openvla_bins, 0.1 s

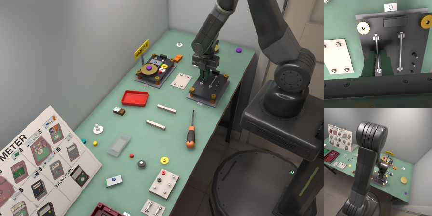R 196 -142 1344, 5 68 73, 88 32 -36, 11. Base. Camera 947, -5 -68 -73

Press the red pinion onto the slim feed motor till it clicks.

127 125 124 128 128 128 25 128 128 128
